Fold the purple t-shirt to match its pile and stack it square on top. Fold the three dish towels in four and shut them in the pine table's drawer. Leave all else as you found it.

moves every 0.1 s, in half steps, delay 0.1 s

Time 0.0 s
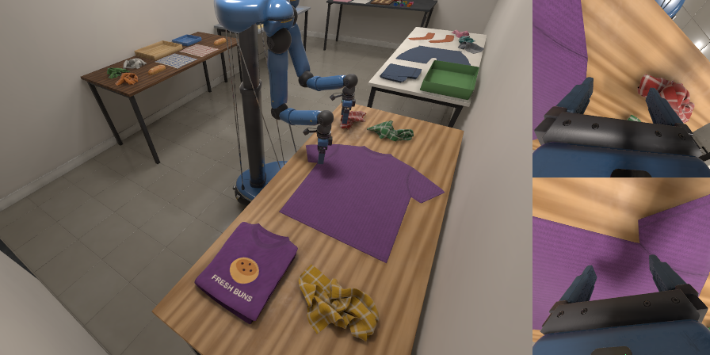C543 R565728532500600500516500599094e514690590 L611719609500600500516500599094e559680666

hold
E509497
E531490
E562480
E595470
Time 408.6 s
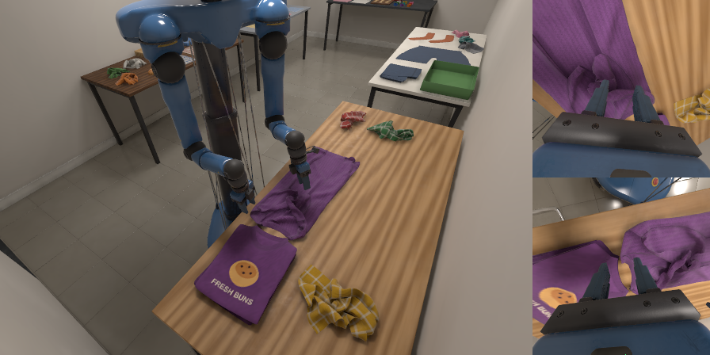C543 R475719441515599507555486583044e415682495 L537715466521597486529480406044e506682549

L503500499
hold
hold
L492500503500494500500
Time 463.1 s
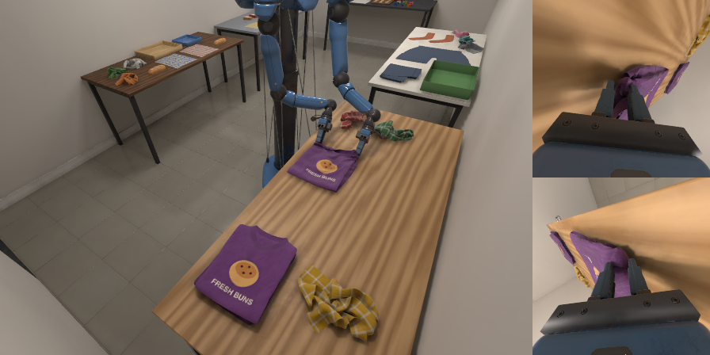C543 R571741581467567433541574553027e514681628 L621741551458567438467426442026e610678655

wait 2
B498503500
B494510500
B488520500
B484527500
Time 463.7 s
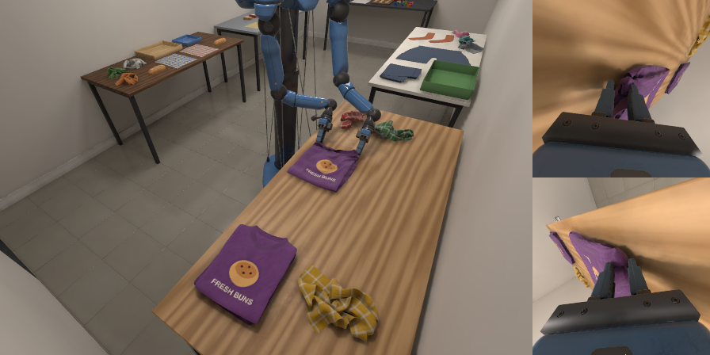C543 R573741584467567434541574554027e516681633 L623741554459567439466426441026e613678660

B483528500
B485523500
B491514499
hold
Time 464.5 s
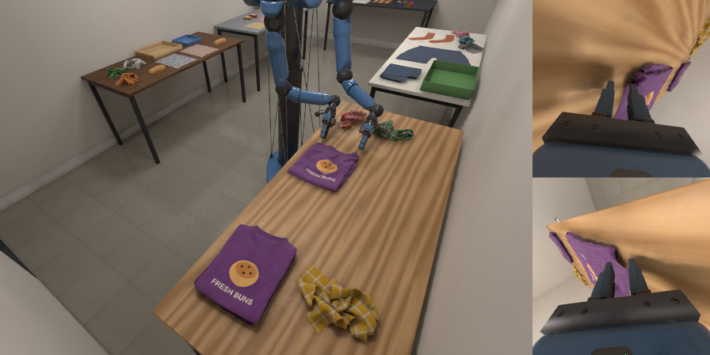C543 R579741594467567434541574553027e522681643 L629741564458567439466426442026e619678669

hold
hold
hold
hold
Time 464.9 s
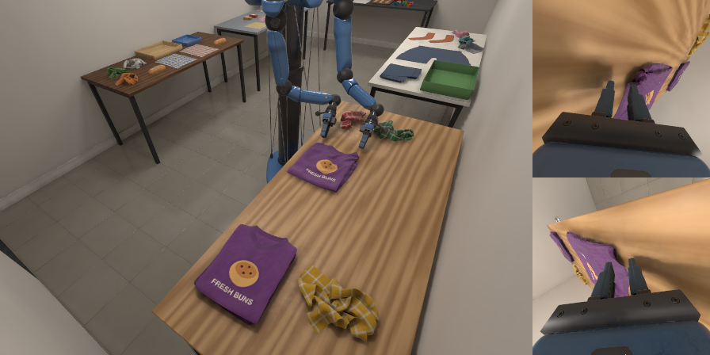C543 R580741596466566433541574553027e523681643 L630741565458567438467426442026e619678670

hold
R500486500504498496506 L500488500504500496506
R502472501509498491504 L501474503510500494504
R501464498513498487500 L497464501516500490500
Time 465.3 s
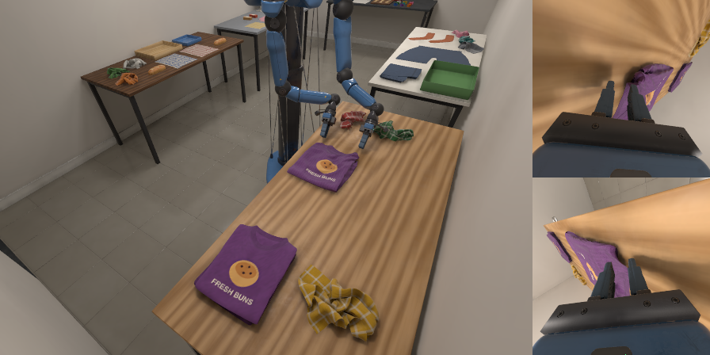C543 R580738595470570435543571556027e520682643 L629738565460570441465429439026e619679670

R498462495517496484507 L495460497521500486507
R495462493521498484500 L493460492522500482500
R491464491526500484506 L492464489523502480505
R490468493526500484500 L493468487524502479500
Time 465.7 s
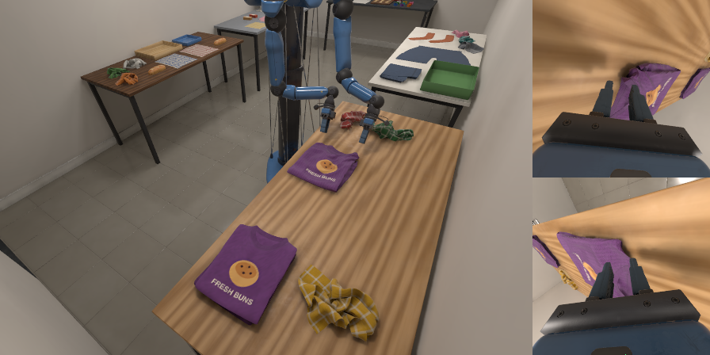C543 R579730594479581446549557566031e514682643 L628731564469582452458443430030e618678667

R490470493526500484509 L491470487522502478510
R489476495526500484500 L490476488523504480500
R491482496526500484503 L492480489523504480507
R493488496526500484500 L496486491524504479500
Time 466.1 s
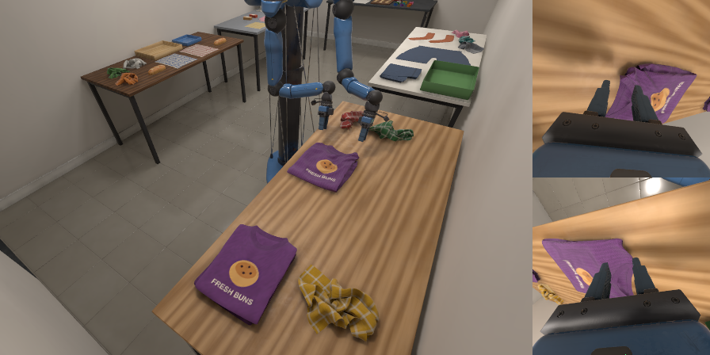C543 R577725593490593464555535576043e510682644 L626725561482593469448464422043e617675658

R494494499526500484500 L496490496526504479500
R495496502526500484500 L496490496525502481500
R496496503526502484504 L497492496525502481504
R496496503526502484500 L498494499525504481500
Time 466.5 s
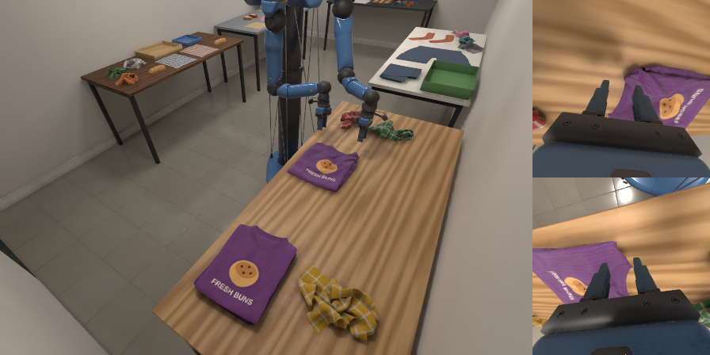C543 R576723593503599484558512580047e509682645 L625722560497599488443488419047e615670648

R498496504526500484500 L497494501525504481500
R499498502520500487500 L498496499521502486500
R499500502513500491500 L500498500513502491500
hold
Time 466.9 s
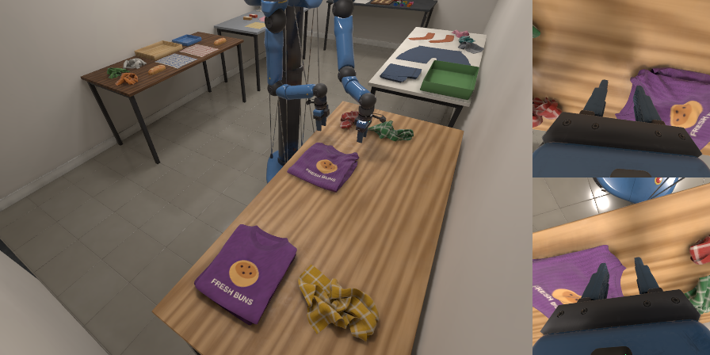C543 R575722593513599501559491580047e510682645 L625721560509600505441509420047e613664637

R499498502503500499500 L500498500501500498500
hold
hold
hold
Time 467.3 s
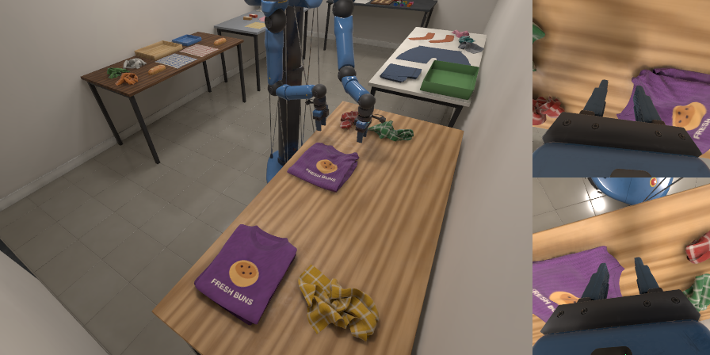C543 R575722593515599503559489580047e510682645 L625721560510599506441511420047e612662636

hold
R502502501 L501500503
hold
hold
hold
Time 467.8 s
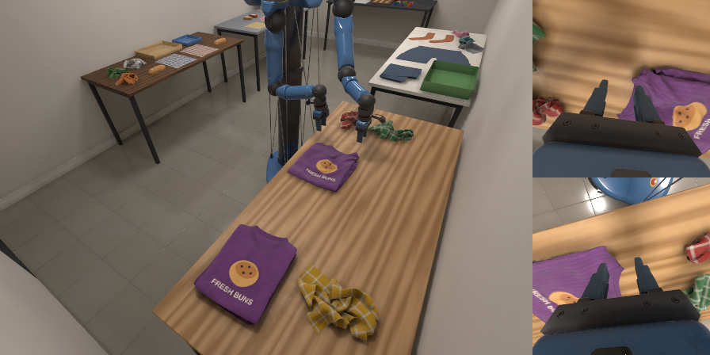C543 R575723593515599503559489580047e510682645 L625721560510599506441511420047e612663636

hold
B502495500
B507487500
B513476500
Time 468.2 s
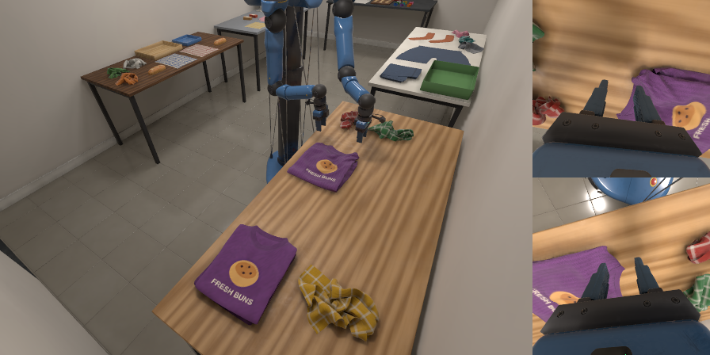C543 R575722593514599503559489580047e510682644 L625721559510599506441510420047e612663636

B518467500
B522459500
B525453499
R496500498 B528448499
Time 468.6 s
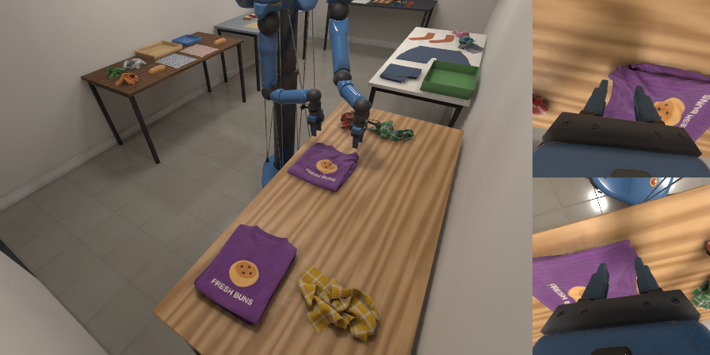C543 R562723575515599503559489580047e497682627 L612721542510599506441511420047e599663618

B530445500
B530444500
B530444499
B529446499
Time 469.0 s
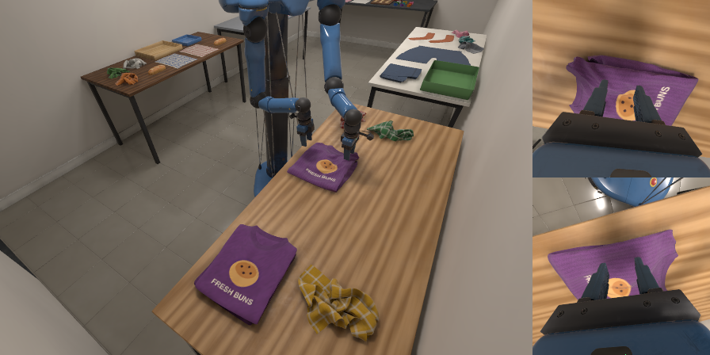C543 R548723555515599503559489580047e485682609 L598721521510599506440511420047e587663600

B528449499
B525454500
B521460500
B517468500
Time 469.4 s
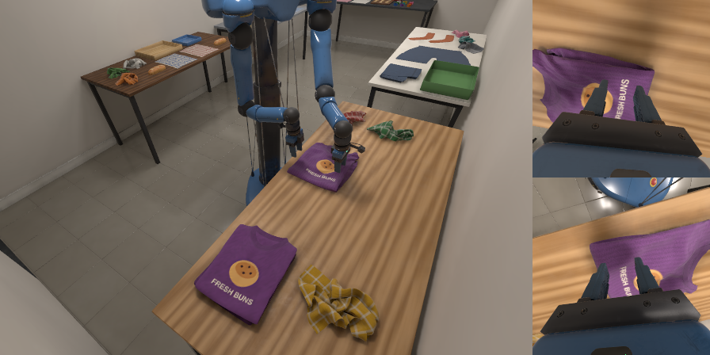C543 R531723531515599504559488580047e466682584 L581722498510599506440511421047e569663575

B513477499
B508486500
hold
hold
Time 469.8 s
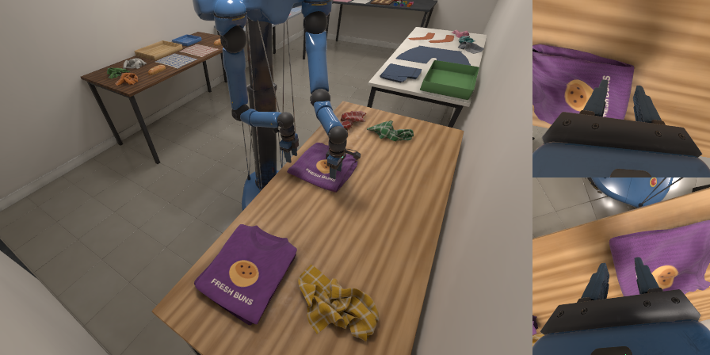C543 R527723525515599504559488580047e462682577 L576722491510599506440511421047e564663568

hold
hold
hold
hold
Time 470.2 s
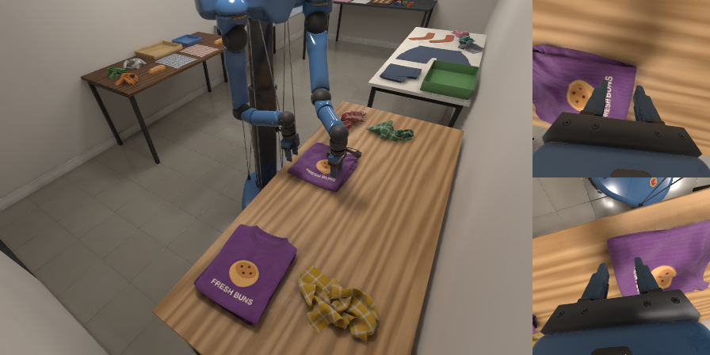C543 R528722526515599503559489580047e462682578 L577721493510599506440511420047e565663568

R499508497 L497510496 B500500500
R501518498501500503500 L497520496498498499500
R502526501503500504500 L500530496497498496500
R502532501503500504500 L500538496497496496500
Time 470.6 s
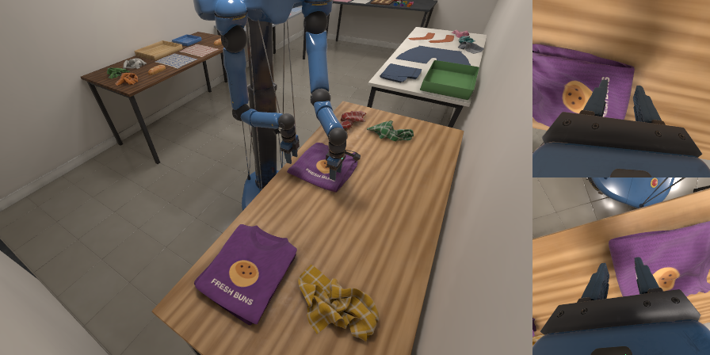C543 R527725525514599504559489580047e462682577 L577724491511599505441511420047e564663568

R499536497503500504500 L496540494
R499538497503500504500 L496540494497498496500
R499540497501500503500 L498540495
R500540500 L500540500
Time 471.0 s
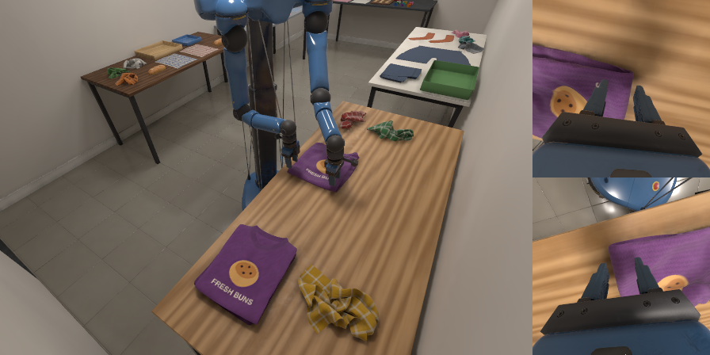C543 R527734525511599506559489580047e463682577 L576734490513599504443511419047e564661567

R499538502 L501540503
R499538502 L501540503
R500532500 L500530500
R500522500 L499520497
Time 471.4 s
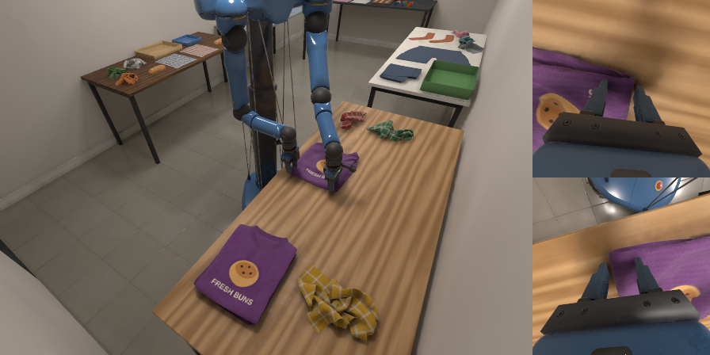C543 R527743525510599506559489580047e463682577 L577743491513599504443511419047e564659564

R500510500 L500510500
L500502500
hold
hold
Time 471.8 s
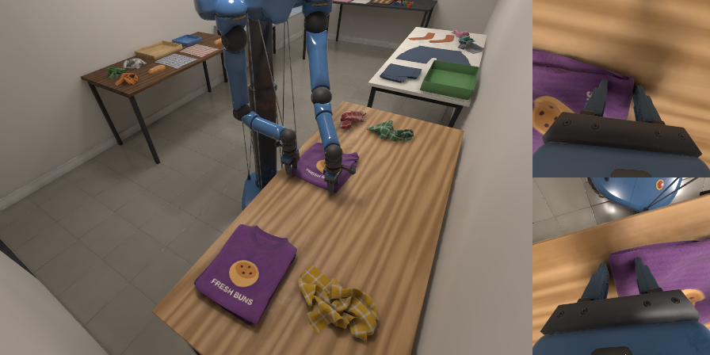C543 R527745525511599506559489580047e463682577 L577745490513599504443511419047e564658562

hold
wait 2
R498498499 L498500499
hold
R500500500
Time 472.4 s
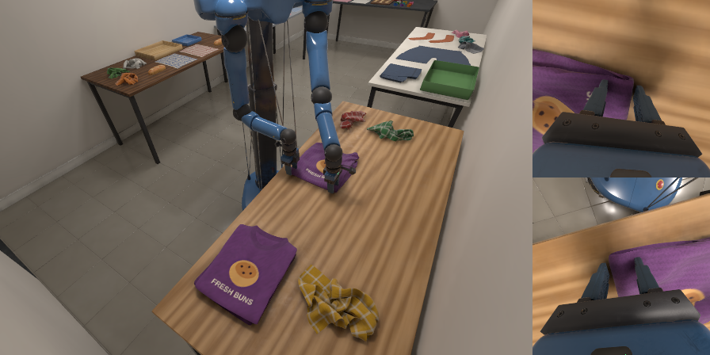C543 R527745525511599506559489580047e463682577 L576745490513599504443511419047e564658562

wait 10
R500500500 L500500500
R500502500 L500502500
L502506501
L502506501
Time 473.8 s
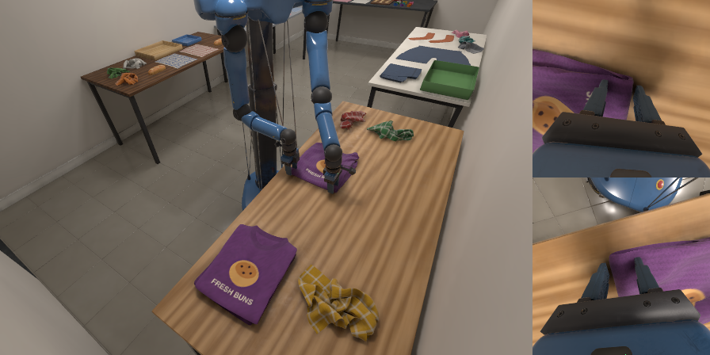C543 R527745525510599506559489580047e463682577 L576745490513599504443511419047e564657562

R500502500 L500506500
L500506500
L502506501
R500502500 L502506501
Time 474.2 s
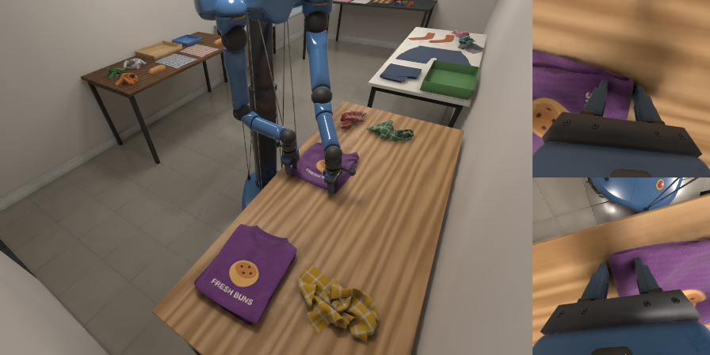C543 R527745525510599506559489580047e463682577 L577747490513599504443511419047e564656561

R500502500500500500496 L502508501500498500496
L502508501
R502502501500500500491 L502508501500500500491
hold
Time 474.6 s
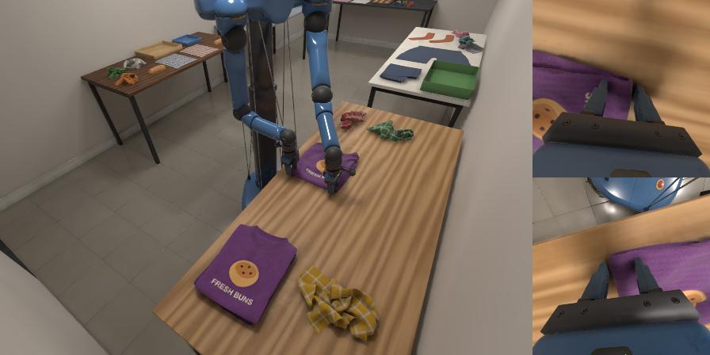C543 R527746525511599506559489580047e463682577 L577747490514599504444511418047e564655560

R501500498500500500497 L501506503
R501502498 L500506500499500502497
L498508499
hold
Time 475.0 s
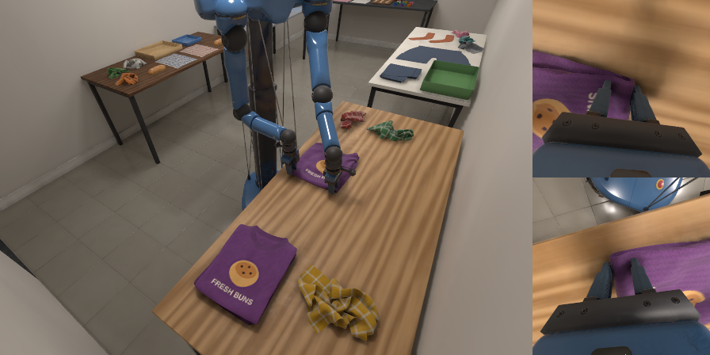C543 R527746525511599506559489580035e463682577 L577747490513599505444512418036e564654559

R499502497500500500496 L498506499497500501494
R501504498
hold
hold
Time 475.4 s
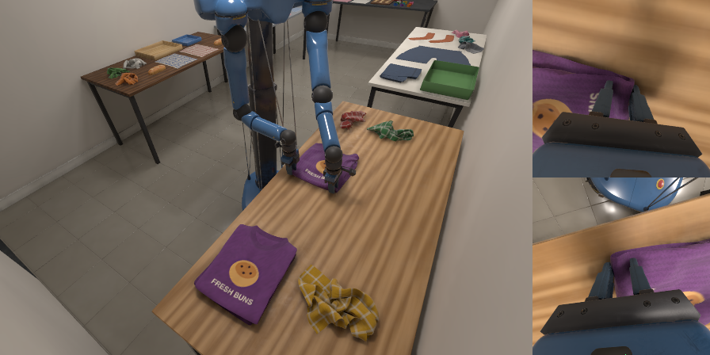C543 R527746525511599506559489580032e463682576 L577747490514599504444511418031e564655560

R498502499502500501493 L498506499500500500494
hold
R501504498
hold
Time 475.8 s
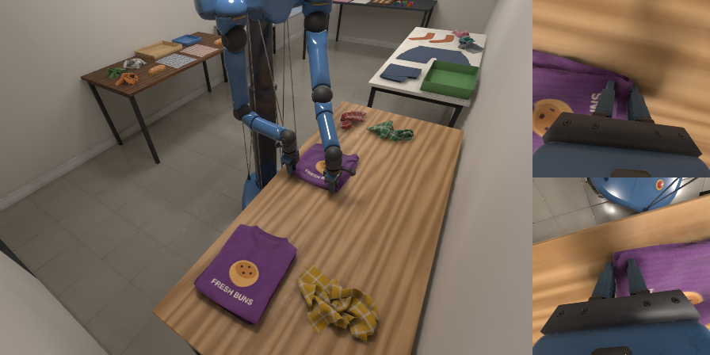C543 R527746525511599506559489580025e464682576 L577747490514599505444512418026e564655559

R498504499499500502495 L499506502499500502494
hold
R500504500500500500500 L500508500
hold
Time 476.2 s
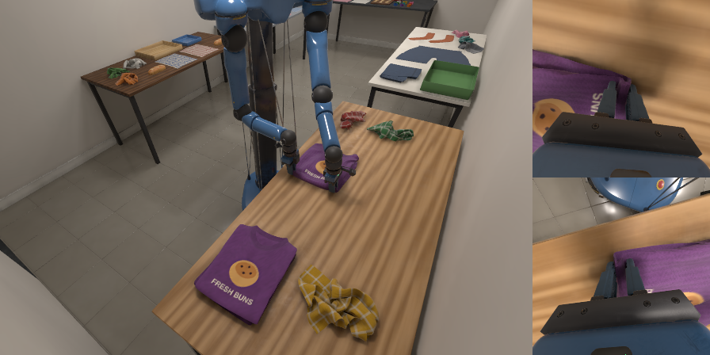C543 R528746525510599506559489580021e464682576 L577747490513599504443511418022e564655560

R498504499500500500494 L499506502498500499492
hold
hold
L501508503
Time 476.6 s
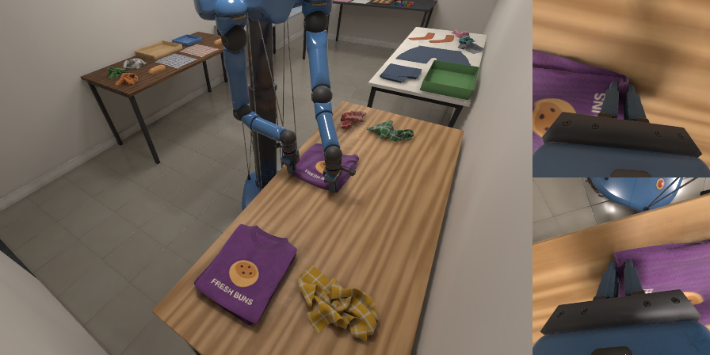C543 R528747525511599506559489580016e463682576 L577747490514599504443511418016e564656560

R500504500501500503494 L501508503501500503494
hold
R500504500500500500500 L501508503500500500500
hold
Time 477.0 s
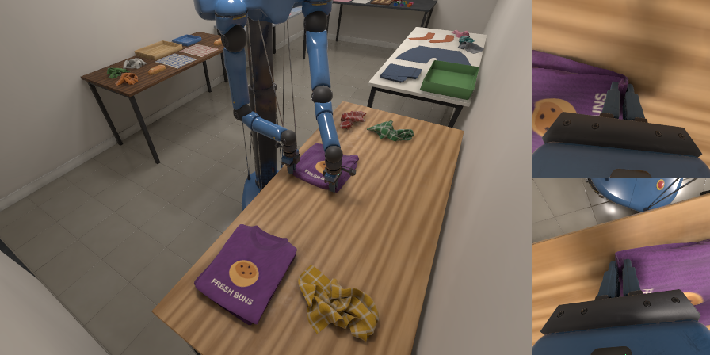C543 R528746525510599506559489580012e464682576 L577747490513599504443511418013e564655560

R499504502500500500494 L501508503500500500494
L501506503
R500504500
hold
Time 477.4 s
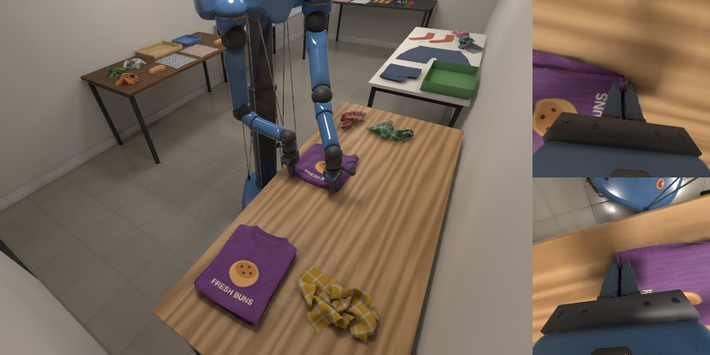C543 R527746525511599506559489580009e463682576 L577746490513599504443510418010e564656560

L503508504500500500495
hold
L501508503
R500506500 L501508503
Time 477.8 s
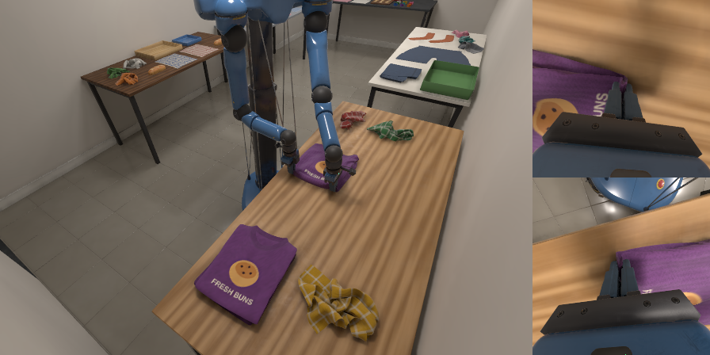C543 R527746525511599506559489580009e463682576 L577746490513599503443510418009e564656561

L501506503
R500504500
hold
hold
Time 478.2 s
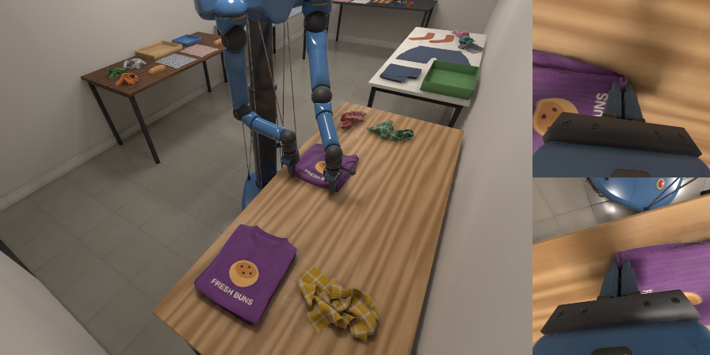C543 R527746525511599506559489580009e463682576 L577746490513599503443510418008e564657561

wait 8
R500498500 L501502503501500498500
R500490500502498501500 L501494503
R499484497503498499500 L500488500501498498500
R496478494504496497500 L498484499500498496500
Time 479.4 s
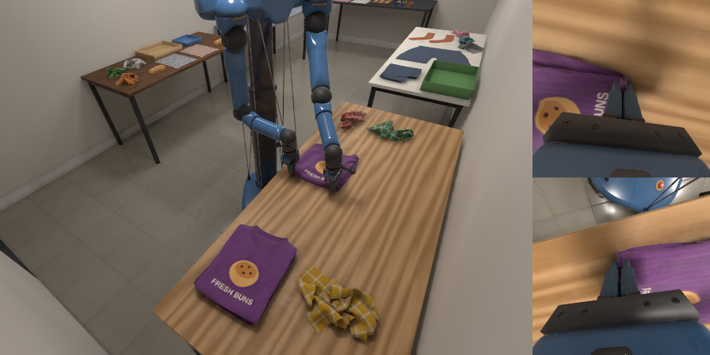C543 R527744525511599507559488580008e464682576 L577744490514599504444511418008e564658562

R496478494 L497480496500498496500
R495478493503496499500 L498480499500498496500
R494480490503496499500 L499480497500496496500
R493484487503496499500 L498484495497496496500
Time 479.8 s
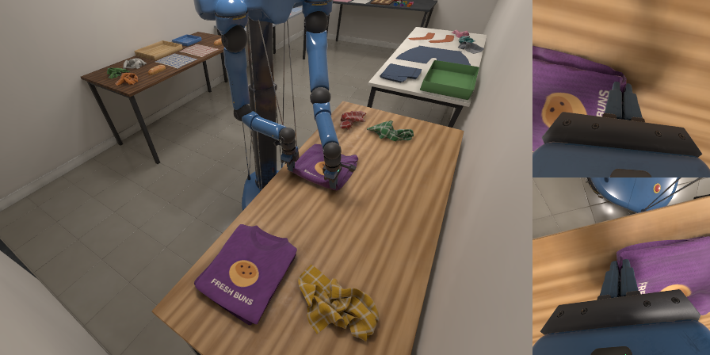C543 R526740523512599509556486582008e464682576 L576741490517598504446513417007e563659564

R494486486501496498500 L497484492497496496500
R493486483501496498500 L496486494500494496500
R489486481501496498500 L496486491498494495500
R487488480501498498500 L494490490497496496500
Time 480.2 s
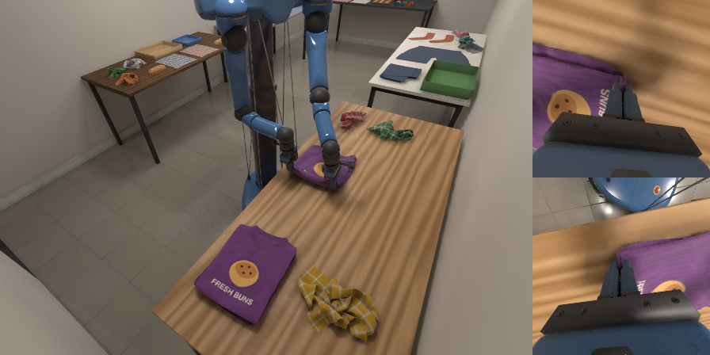C543 R525737520513599510553484583008e465682575 L576737488520598503449513415007e562659563

R490492484503498499500 L495492493499498497500
R493496488 L498494495499498497500
R496498494 L499496497
hold
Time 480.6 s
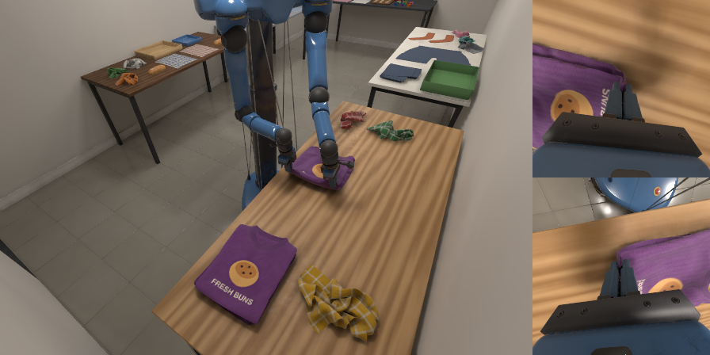C543 R523735517513598512552483583008e466682573 L575736487522597503451513414007e561658562

hold
hold
hold
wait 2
B502497500
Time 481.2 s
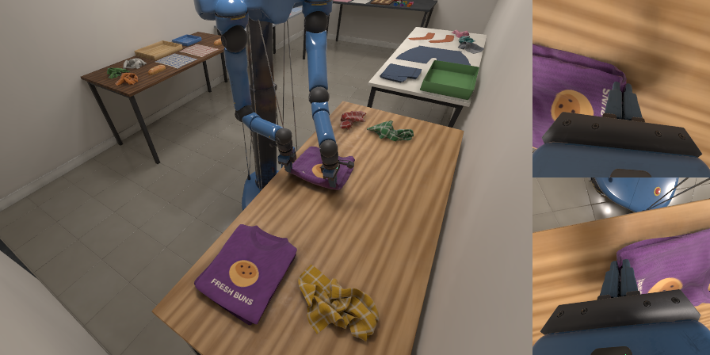C543 R523735517513598512552483583008e466682573 L575736486522597503451513414007e561658562

L500500500 B505491500
B509485500
B513479500
B516473500
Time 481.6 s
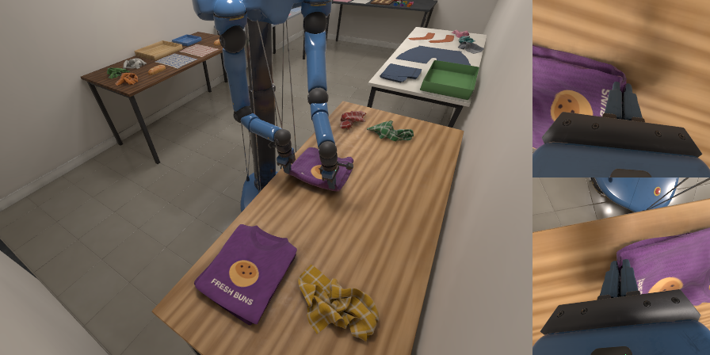C543 R520735513513598511552483584008e464682569 L572735483522598502451513414007e559658559

B519467500
B522462500
B525458501
B527454501
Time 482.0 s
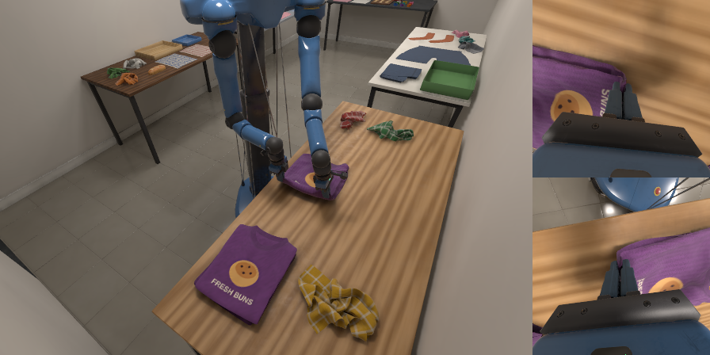C543 R509735495513598512552483584008e452682551 L561736465522597502451513414007e547658540

B529451500
B531447500
B532445500
B534442501
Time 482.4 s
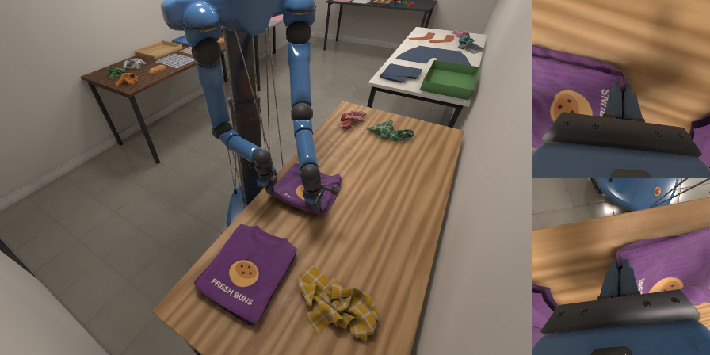C543 R496735475513598512552483584008e441682534 L548736445522597502452513414007e536658524

B535441501
B535440500
B535440500
B535440500
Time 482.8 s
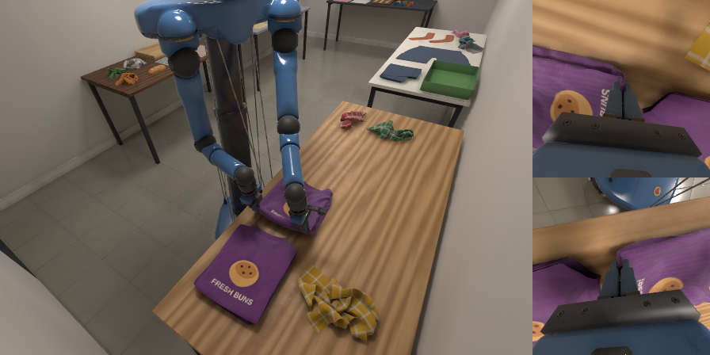C543 R479735449513598512552483584008e425682508 L531736419522597503452513414007e519658498

B535441501
B534443501
B532446500
B530449500
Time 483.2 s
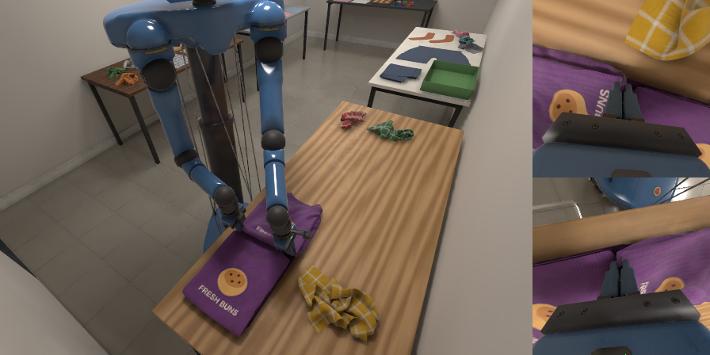C543 R463735423513598512552483584008e408682482 L515736393522597503452514413007e503658472

B528452500
B526455500
B523460500
B521465501
